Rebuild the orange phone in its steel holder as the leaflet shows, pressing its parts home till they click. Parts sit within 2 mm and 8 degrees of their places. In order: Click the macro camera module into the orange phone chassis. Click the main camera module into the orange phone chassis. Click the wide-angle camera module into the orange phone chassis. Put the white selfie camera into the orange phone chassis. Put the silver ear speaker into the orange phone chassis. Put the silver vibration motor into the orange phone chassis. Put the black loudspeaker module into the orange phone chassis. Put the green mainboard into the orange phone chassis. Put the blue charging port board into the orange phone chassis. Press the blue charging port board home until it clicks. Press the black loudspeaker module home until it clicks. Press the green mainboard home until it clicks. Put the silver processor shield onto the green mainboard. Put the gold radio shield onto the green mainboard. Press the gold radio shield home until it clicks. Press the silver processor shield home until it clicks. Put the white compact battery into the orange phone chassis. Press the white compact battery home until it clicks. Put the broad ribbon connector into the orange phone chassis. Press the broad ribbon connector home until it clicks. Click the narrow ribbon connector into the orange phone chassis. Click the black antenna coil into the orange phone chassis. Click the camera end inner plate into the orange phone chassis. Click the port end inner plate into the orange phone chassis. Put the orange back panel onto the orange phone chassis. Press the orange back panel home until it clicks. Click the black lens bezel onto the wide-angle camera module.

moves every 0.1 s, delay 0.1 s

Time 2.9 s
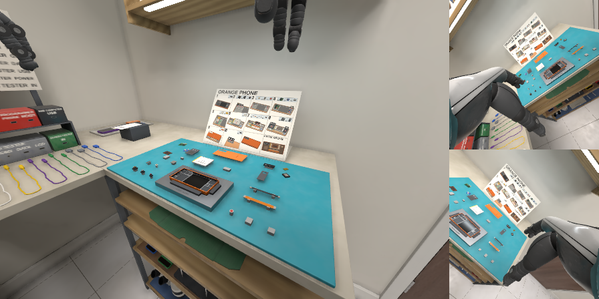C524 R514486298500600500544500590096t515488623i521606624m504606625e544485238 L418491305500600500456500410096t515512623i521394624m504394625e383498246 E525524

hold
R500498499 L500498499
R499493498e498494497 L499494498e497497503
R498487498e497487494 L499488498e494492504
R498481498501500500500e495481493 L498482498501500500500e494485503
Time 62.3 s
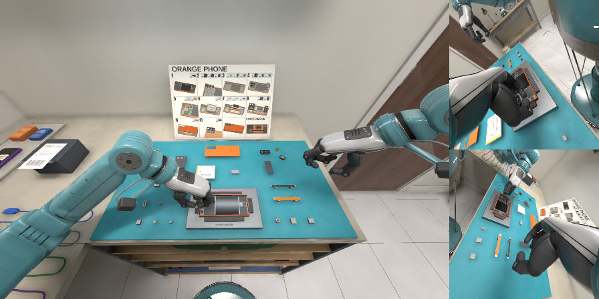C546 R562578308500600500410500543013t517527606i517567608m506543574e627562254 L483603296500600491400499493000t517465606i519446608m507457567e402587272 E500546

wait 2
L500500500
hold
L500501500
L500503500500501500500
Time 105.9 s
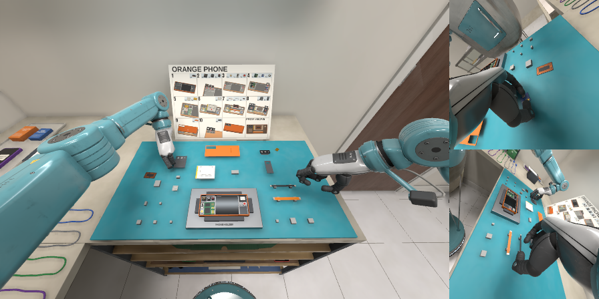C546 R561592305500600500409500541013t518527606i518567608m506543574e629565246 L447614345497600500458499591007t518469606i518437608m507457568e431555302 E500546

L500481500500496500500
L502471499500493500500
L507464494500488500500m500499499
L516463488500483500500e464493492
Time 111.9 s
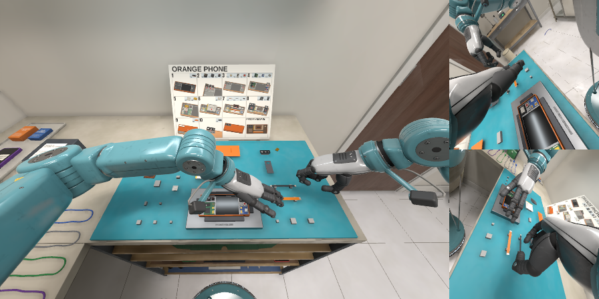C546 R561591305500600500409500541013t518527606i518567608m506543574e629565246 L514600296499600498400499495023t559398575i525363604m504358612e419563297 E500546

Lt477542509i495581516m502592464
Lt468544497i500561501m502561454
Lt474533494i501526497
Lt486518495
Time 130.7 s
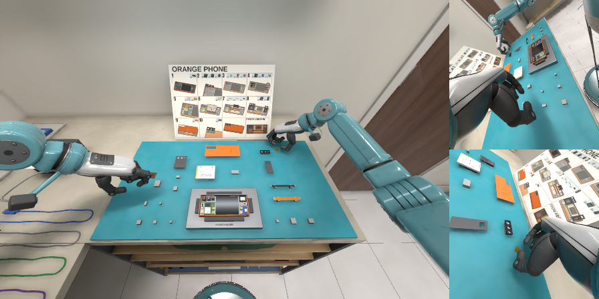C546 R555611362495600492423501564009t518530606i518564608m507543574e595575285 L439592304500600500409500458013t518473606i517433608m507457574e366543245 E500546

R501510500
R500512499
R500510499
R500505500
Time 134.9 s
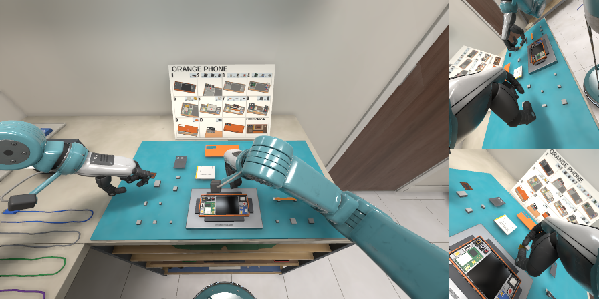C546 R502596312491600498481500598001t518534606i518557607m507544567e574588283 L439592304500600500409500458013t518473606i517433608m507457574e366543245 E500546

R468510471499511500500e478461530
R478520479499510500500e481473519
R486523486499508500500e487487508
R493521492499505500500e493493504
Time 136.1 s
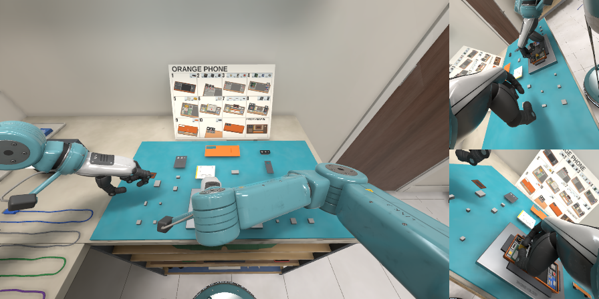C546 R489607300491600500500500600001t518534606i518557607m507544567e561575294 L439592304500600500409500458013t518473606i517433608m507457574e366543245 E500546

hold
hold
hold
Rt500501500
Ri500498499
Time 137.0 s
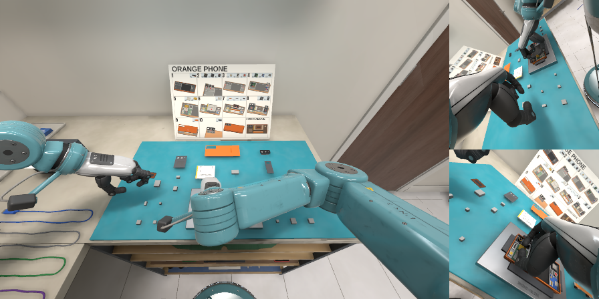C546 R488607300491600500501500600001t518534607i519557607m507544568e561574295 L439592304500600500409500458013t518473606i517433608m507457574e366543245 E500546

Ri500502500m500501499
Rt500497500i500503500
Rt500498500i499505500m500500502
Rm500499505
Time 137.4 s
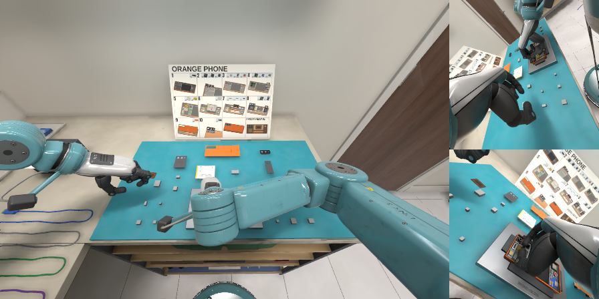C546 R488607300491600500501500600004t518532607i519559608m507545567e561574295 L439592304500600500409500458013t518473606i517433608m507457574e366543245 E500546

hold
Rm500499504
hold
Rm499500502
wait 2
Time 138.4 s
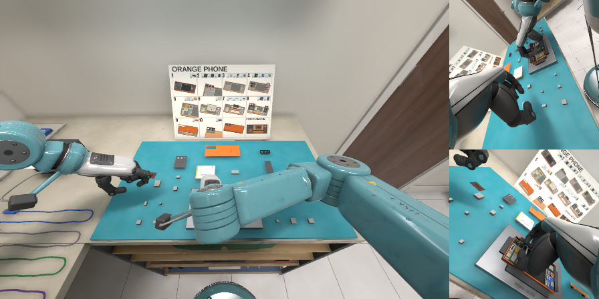C546 R489604300491600500501500600006t517531607i518563608m506543574e561570297 L439592304500600500409500458013t518473606i517433608m507457574e366543245 E500546

R500490499e499486506
Re500495502
hold
hold
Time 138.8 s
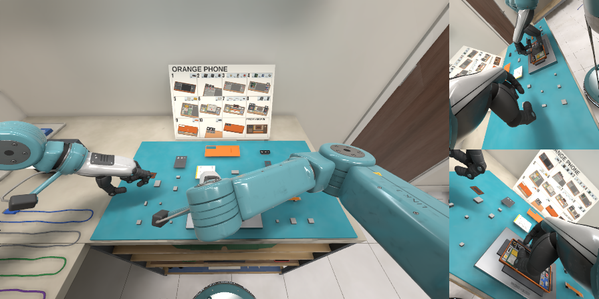C546 R489600300491600500501500600006t517531607i518563608m506543574e560564299 L439592304500600500409500458013t518473606i517433608m507457574e366543245 E500546

Ri500500501
Rt512506502i499506504m500500506
Rt534522499i497530511m499510532
Rt546539489i504565500m498553551
Rt537552475i505567489m498597531
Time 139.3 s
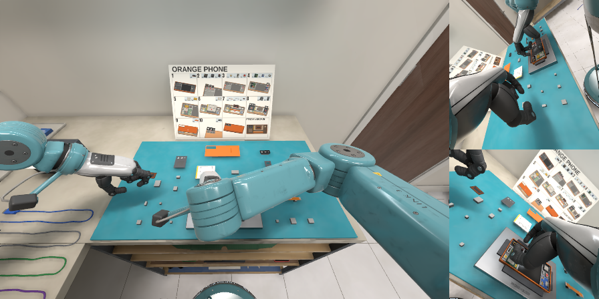C546 R489600300491600500501500600005t539542609i516580617m505545593e560564299 L439592304500600500409500458013t518473606i517433608m507457574e366543245 E500546

Rt510554467i508550479m500600498
Rt492540472i508522485
Rt488522484i505504497m501515490
Rt493505497i499487511m500493505
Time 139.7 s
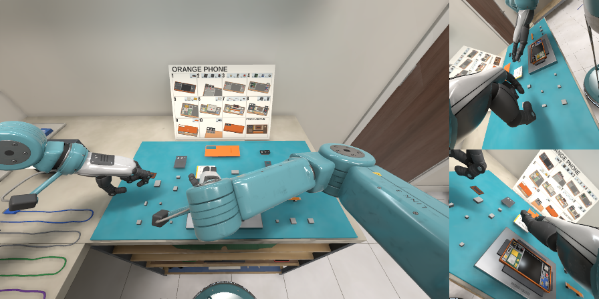C546 R489600300491600500501500600031t562600575i525642599m505650606e560564299 L439592304500600500409500458013t518473606i517433608m507457574e366543245 E500546

Rt497486509i492459526m499458519
Rt491470515i491429525m500415501
Rt479457511i495421513m502408466
Rt469455498i499446502m502438450
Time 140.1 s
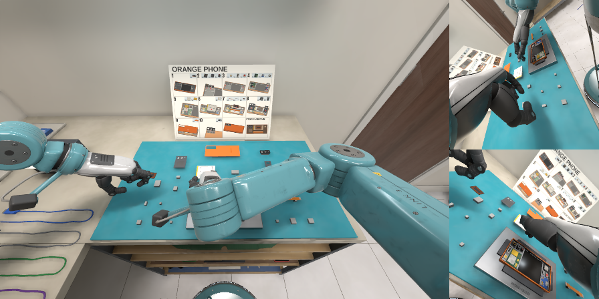C546 R489600300491600500501500600000t552585586i517591627m504585623e560564299 L439592304500600500409500458013t518473606i517433608m507457574e366543245 E500546

Ri501474497m502478461
Rt484481494i500495499
Ri500498500m500499496
R500501500i500496499
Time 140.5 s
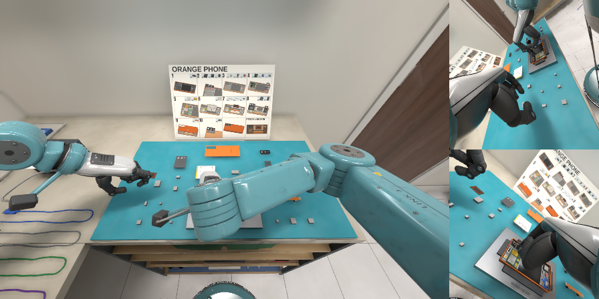C546 R489600300491600500501500600000t523546581i517552626m506544575e560564299 L439592304500600500409500458013t518473606i517433608m507457574e366543245 E500546

R499505499500500496500t498498499i501496499e493492503
R499510498500500492500e487486505
R499510499500500493500e489487504
R500507500i500499500e496491503
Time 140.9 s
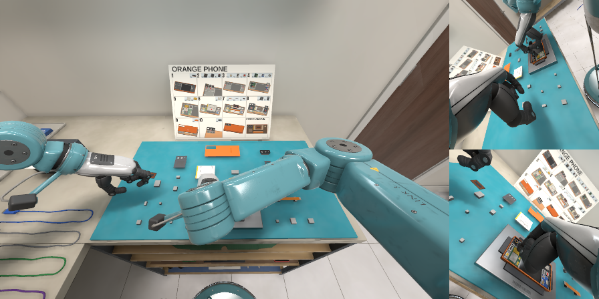C546 R489603300499600500501500600000t521544580i518548625m506544575e557560301 L439592304500600500409500458013t518473606i517433608m507457574e366543245 E500546

R501504501e500492502
R501504502e500493502
R501504499e499493502
R501504496e498494501
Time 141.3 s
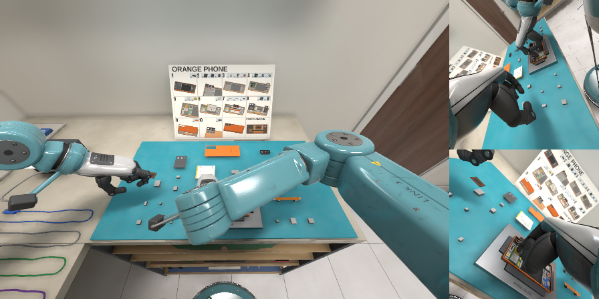C546 R488604300499600500501500600000t521544580i518546624m506544575e557557301 L439592304500600500409500458013t518473606i517433608m507457574e366543245 E500546

R502505497e499494501
R502505499e501493501
R500506500i499500500e499493501
R498506500e496494501
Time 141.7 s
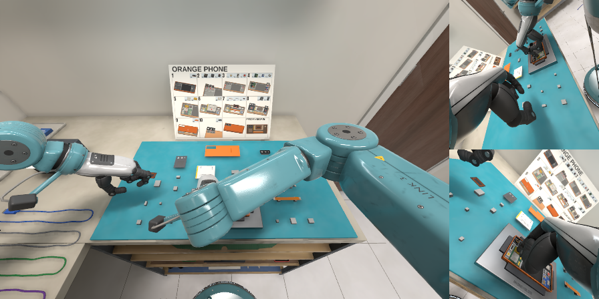C546 R489604300499600500501500600000t521544580i518547624m506544575e556554302 L439592304500600500409500458013t518473606i517433608m507457574e366544245 E500546

R499507499e497494501
R501507500i499502501e499495501
R501508499e500498500
R501508498i499504501
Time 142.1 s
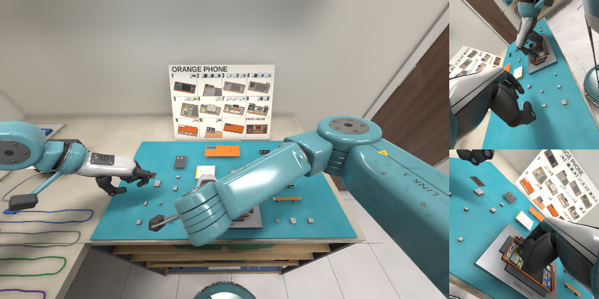C546 R488604300499600500501500600000t521544580i518545624m506544575e556550303 L439592304500600500409500458013t518473606i517433608m507457574e366543245 E500546

Ri499504501
hold
R500503498
R500498497
R501493494i499505502e497494501
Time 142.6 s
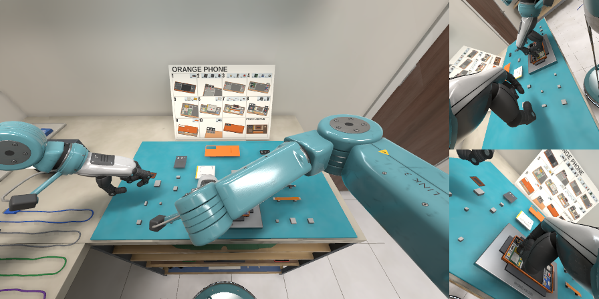C546 R488604300499600500501500600000t521543580i518546624m506544575e556550303 L439592304500600500409500458013t518473606i517433608m507457574e366543245 E500546

R501491491e495489501
R500496490i500502501e494490501
R500503491e492494499
R500506495
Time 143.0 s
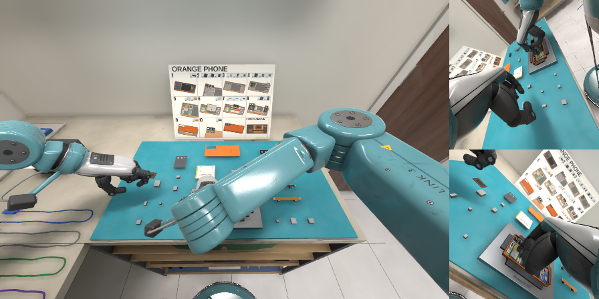C546 R489602297499600500501500600000t521544580i517549625m506544575e554546303 L439592304500600500409500458013t518473606i517433608m507457574e366543245 E500546

R500505498
R500506499
R500507500
R500508499
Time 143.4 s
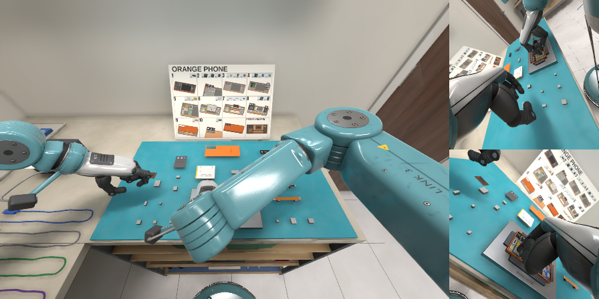C546 R489604296499600500501500600000t521544580i518548625m506544575e553546303 L439592304500600500409500458013t518473606i517433608m507457574e366543245 E500546

R500510499
Ri499502501
R500508498
R500503498
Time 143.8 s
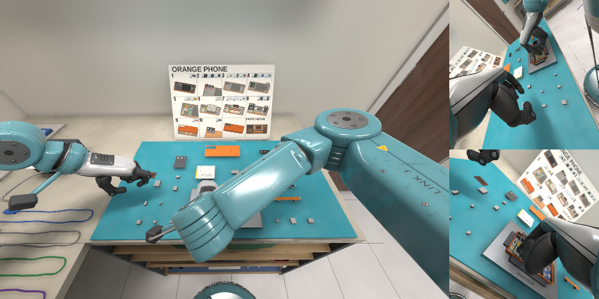C546 R489604296499600501501499600000t521544580i518545624m506544575e553547303 L439592304500600500409500458013t518473606i517433608m507457574e366543245 E500546

R500496498
R500491499i499503501e499490501
R500487500e498484501
R500491500i500501500e500487501
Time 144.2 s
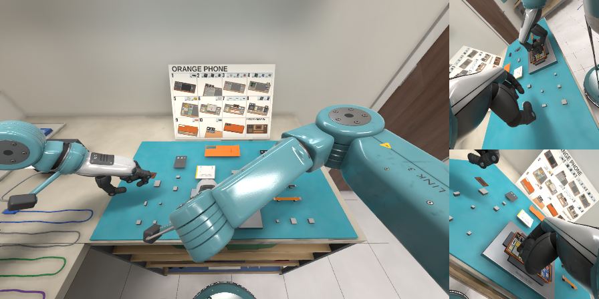C546 R489601295500600500501500600000t521544580i517548625m506544575e553543303 L439592304500600500409500458013t518473606i517433608m507457574e366543245 E500546

Re500496500
hold
Ri500499500
R500498500500499500500i500498500 L502501501500499500500t499503501i499497500
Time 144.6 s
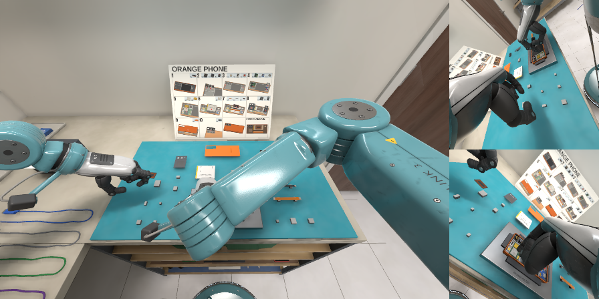C546 R489600295500600500501500600000t521544580i517548624m506544575e553542303 L439592304500600500409500458013t518473606i517433608m507457574e366543245 E500546

R503488501500495500500i500499500 L510502506499493500500t499509502i499492500
R509480504500490500500i500501500 L518503511499487500500t498514503i498487502
R523483510500485500500 L525504515499484499500t498511503i498489503e508508525
R536491515500482500500i500501500 L527505517499482499500
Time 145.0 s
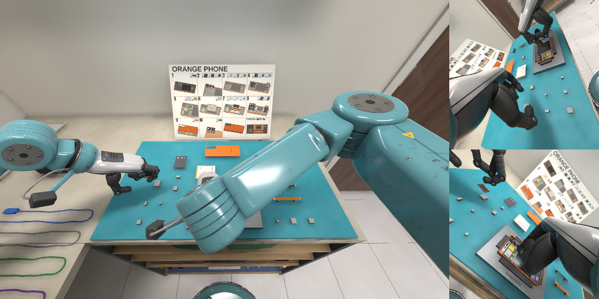C546 R491595296500600500491500600000t521544580i517547624m506544575e557539304 L444593307500600499415499447028t516483609i516424609m507457574e367545249 E500546

R543496518500481500500i500502501 L527504517499482499500
R543499518500481500500i500502501e574492481 L527504516499482499500
R543499517500481500500e572492473 L527505516500481499500
R543499517500481500500e568495466 L527505516500481499500
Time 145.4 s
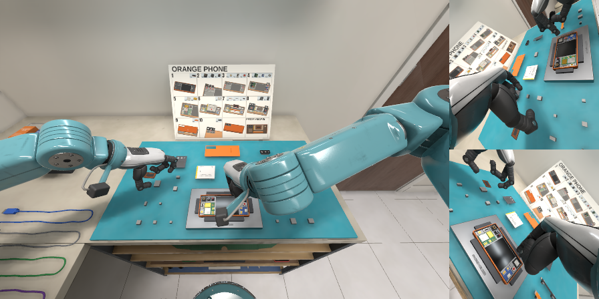C546 R511593305500600500461500592000t521544580i518547624m506544575e593534296 L457595315502600497435499424034t515487610i515419611m507457574e375551265 E500546

R543498516500481500500e563497460 L527505516499481499500
R544498514500481500500e556497455 L526504517499482499500
R545498508500481500500e549498452 L526505516500482499500
R546499501500481500500e542500450 L527506516500481499500
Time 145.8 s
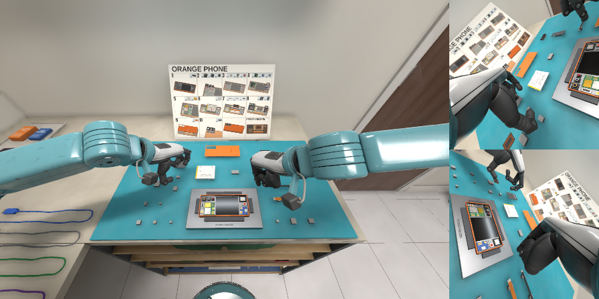C546 R527593310500600500440500580000t521544580i518547624m506544575e612533283 L467597321504600497454499411034t515487610i515419611m507457574e383556275 E500546

R546499496500481500500e536501449 L527506516500481498500
R545499493500481500500 L526506516500482498500
R545499491500481500500 L523511514500482499500
R543499492500481500500 L520517512500482499500
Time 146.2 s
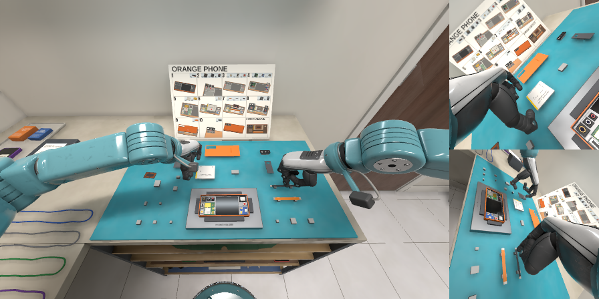C546 R549592307499600500418499558000t521544580i518548624m506544575e630534256 L479600329508600498484499401034t515487610i515419611m507457574e400563288 E500546

R537500493500484499500 L514521508500485499500
R528500495500488499500 L508521505501489499500
R515499497500493499500 L504514502
hold
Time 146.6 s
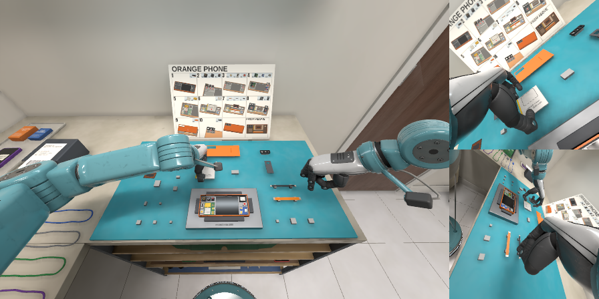C546 R561592305499600501410499543000t521544580i518548624m506544575e633537246 L483607331509600500500500400034t515487610i515419611m507457574e407568290 E500546

L500500500500500500500
R500501500
L500500500
hold
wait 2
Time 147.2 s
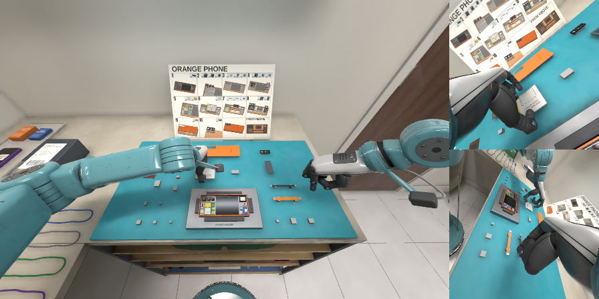C546 R561592305500600500409500542000t521544580i518548624m506544575e634537246 L483608331509600500500500400034t515487610i515419611m507457574e407569290 E500546

hold
L500504500
L500508500
L500509500500499501500
L500508500
L500505500500500500500
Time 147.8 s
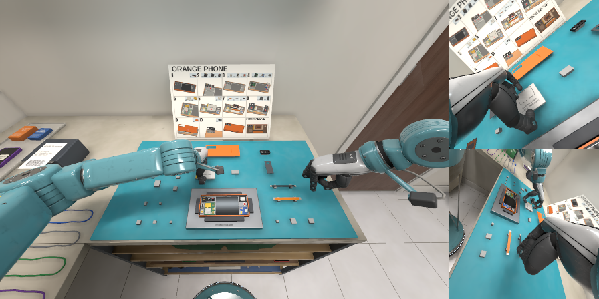C546 R561592305500600500409500542000t521544580i518548624m506544575e634537246 L483610331509600500501500400034t515487610i515419611m507457574e408570290 E500546

hold
hold
Li501503496
Li501505496
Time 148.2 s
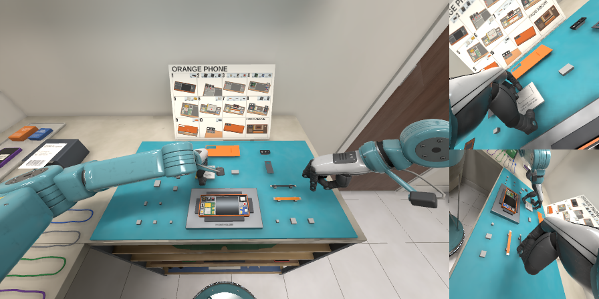C546 R561592305500600500409500542000t521544580i518548624m506544575e634537246 L483612331509600500501500400034t515487610i515419611m507457574e408571289 E500546

Li500500501
Lt500496500i500501502
Lt500493499i500504501m500500497
Lt501492499i501507499
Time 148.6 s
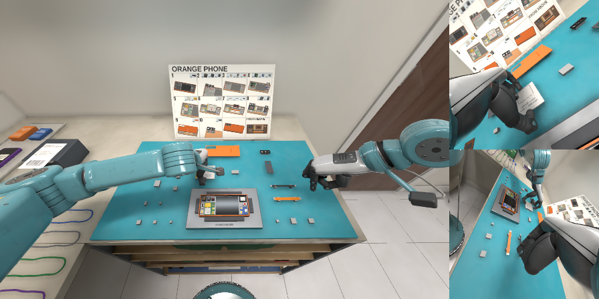C546 R561592305500600500409500542000t521544580i518548624m506544575e634537246 L483612331509600500501500400033t515487610i515420610m507457574e408571289 E500546

Lt500494499m500500497
Lt500497500i500503500m500500497
Lm500500497
Lm500500497
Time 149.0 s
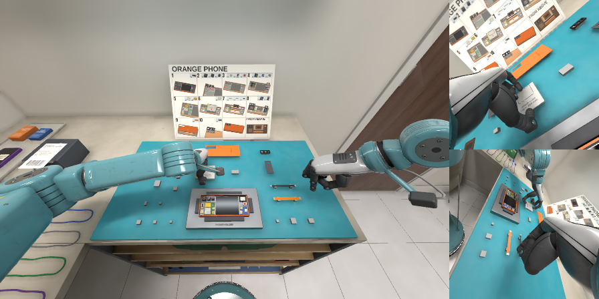C546 R561592305500600500409500542000t521544580i518548624m506544575e634537246 L483611331509600500501500400031t515485610i516422610m507457570e408570289 E500546

hold
hold
L500497500
L500490500
L501476498e501487507
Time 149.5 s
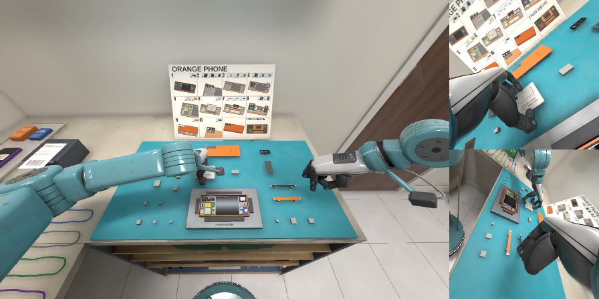C546 R561592305500600500409500542000t521544580i518548624m506544575e634537246 L483610331509600500501500400030t515485610i515422610m507457568e408570290 E500546

L504466494e503483509
L513472479t500497499i500503499m500499499e511490509
L522486463t500496499i500504499m500499498e521501509
L527495455t501495499i501505498e529508509
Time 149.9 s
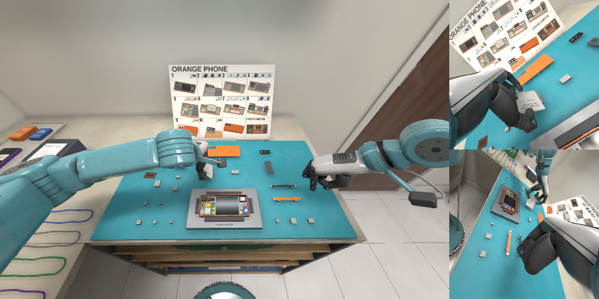C546 R561592305500600500409500542000t521544580i518548624m506544575e634537246 L486600327509600500501500400030t515485610i515422611m507456567e410566293 E500546

L529499454m500500498e533504511
L528503455t500494499m500500498e534493513
L524507459m500499498e533485514
L517514471m500499498e524487510
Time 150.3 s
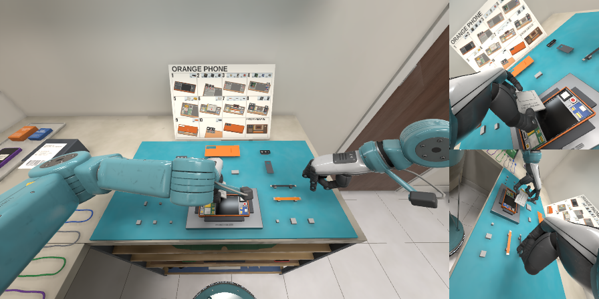C546 R561592305500600500409500542000t521544580i518548624m506544575e634537246 L497599308509600500501500400031t516485610i516422610m507456565e422566297 E500546

L509519484e513493505
R500500500 L504513493e505497502
L501505498e501498500
hold
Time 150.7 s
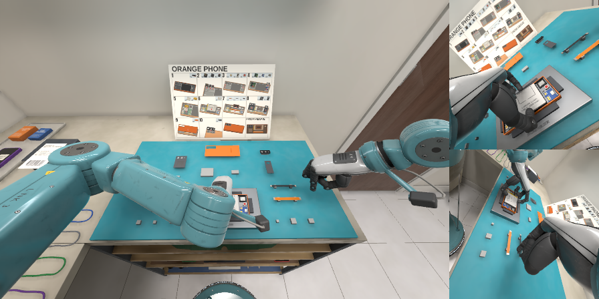C546 R561592305500600500409500542000t521544580i518548624m506544575e634537246 L502605300509600500501500400031t515485610i516422610m507455563e430563300 E500546

hold
L499501501500500496500
L498502501500500492500
L498502500500500492500
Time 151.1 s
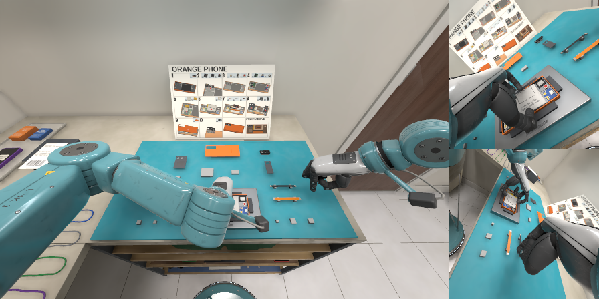C546 R561592305500600500409500542000t521544580i518548624m506544575e634537246 L502606300511599500501500400031t515485610i516422610m507455563e428563299 E500546

L499502500500500495500
L500502500
hold
hold
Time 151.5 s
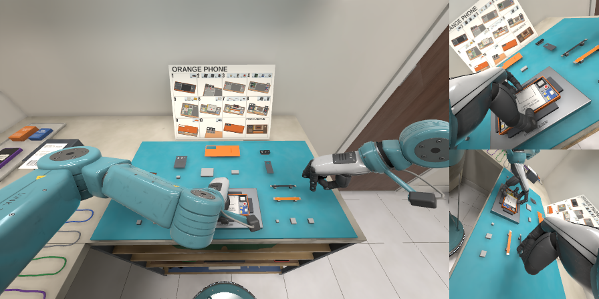C546 R561592305500600500409500542000t521544580i518548624m506544575e634537246 L502607300519598500501500400031t515485610i516422610m507455563e424565298 E500546

L500499500t500497499i500503499
L500498500t499500500i500501500
Lt500501502i500499502
L500498500t499502504i500498504
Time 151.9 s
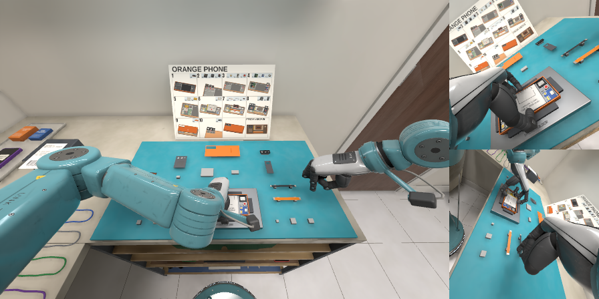C546 R561592305500600500409500542000t521544580i518548624m506544575e634537246 L502606300518598500501500400031t515485610i516422610m507455563e424565298 E500546

Lt501502503i500497504m500500501
Lt501502502i500497503m500501505
Lt500502501i500498501m500501506
Lt500503500
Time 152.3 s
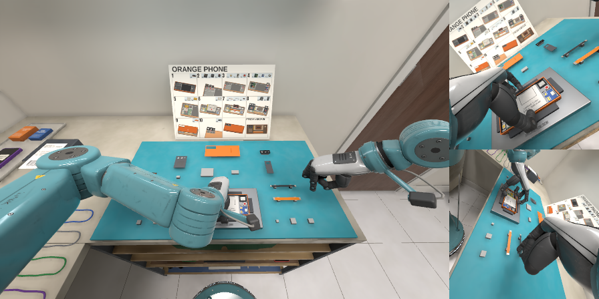C546 R561592305500600500409500542000t521544580i518548624m506544575e634537246 L502606300518598500501500400034t515486613i516419614m507455564e424564298 E500546

R498500500 L500499500t501500496i500501496m500501507
R488501499 L499489500500505500500t502494493i501507493
R474502498 L495478502500511501500t502489494i501511494
R461502497 L484478507500515503500t501490497i501510497
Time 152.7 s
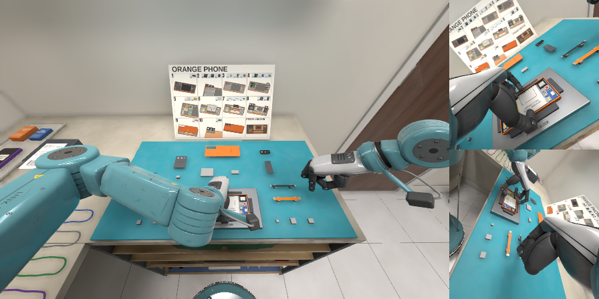C546 R559592305500600500409500542000t521544580i518548624m506544575e633537247 L502604300518598499498500400032t516485610i516421611m507457573e423563298 E500546

R453502496e484491540 L472484511501517503500t500496499e454475491
R449503495e479489545 L465490514501518502500i501505500
R448503495 L463494515501518502500
R449503495 L463496514501519503500t501500500
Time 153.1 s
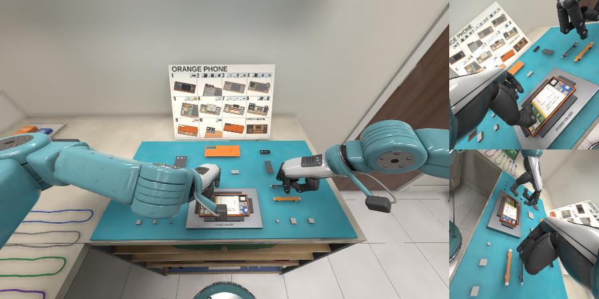C546 R541593303500600500409500542000t521544580i518548624m506544575e627533263 L491597304514599496474500403018t516477607i517431608m507457574e406553295 E500546

R449503496 L463496511501519503500t501497500
R449503496500500501500 L461496507501518503500t500500499
R450504496 L460497502501518503500t500497499i500504499m500500499
R456509496 L461496498502519502500t500498500i499500500m500500501
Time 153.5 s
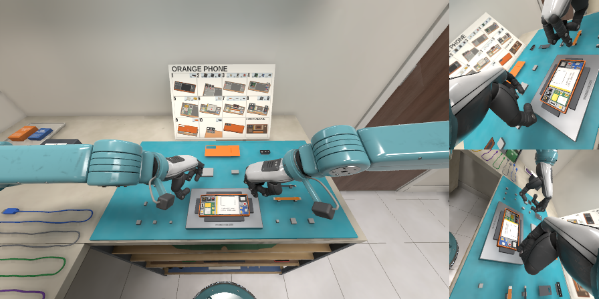C546 R516594301500600500409500542000t521544580i518548624m506544575e607533287 L473595308508600495447500415016t517476606i518433608m507457574e382546276 E500546

R464515496e465511525 L461496495502519502500t500498500i500502499m499500500
R476519498 L461496494502518502500i500498500m500500501
R487520499 L461496494502518502500t500499500
R496515500 L461496495502519502500
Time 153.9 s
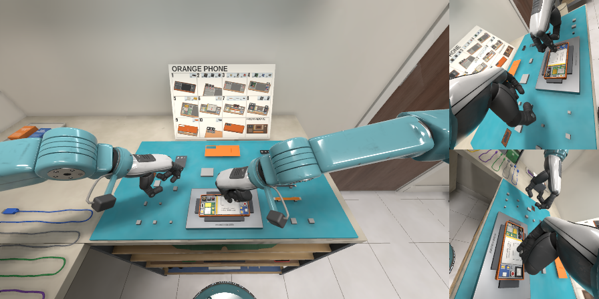C546 R503600300500600500409500542000t521544580i518548624m506544575e597536294 L459593307504600496428500430013t517474606i517434607m506457574e372543263 E500546

R500509500 L462497495502519502500
R500506500 L467497495502516502500
R501507500i499501500 L474498495502513502500
R501509500 L485499498501508501500
